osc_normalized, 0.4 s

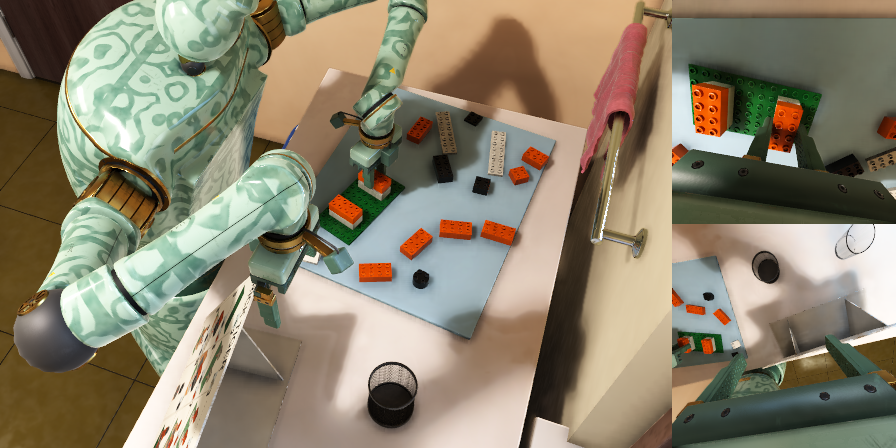R 442 -266 1051, 0 0 -100, 0 -100 0, 110. L 401 190 742, 0 0 -100, 30 95 0, 31. Base. Camera 701 -678 1868, -24 53 -82, 92 38 -2

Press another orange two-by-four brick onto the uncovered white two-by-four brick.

[0.000, 0.000, 0.000, 0.000, 0.000, 0.000, -1.00, -0.008, 0.000, -0.025, 0.000, 0.000, 0.000, 1.00, 0.000, 0.000, 0.000]
